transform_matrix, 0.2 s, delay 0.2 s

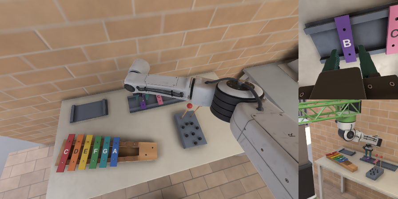R 857 258 847, 0 0 -100, 26 -97 0, 42. Base. Camera 509 199 1422, 51 3 -86, 5 -100 0
matrix: 0.966 0.258 0.000 0.857 0.258 -0.966 0.000 0.258 0.000 0.000 -1.000 0.847; gripper: 0.042
base: 0.000 0.000 0.000

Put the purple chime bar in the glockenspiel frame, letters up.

matrix: 0.965 0.262 -0.001 0.861 0.262 -0.965 0.000 0.260 -0.001 0.000 -1.000 0.830
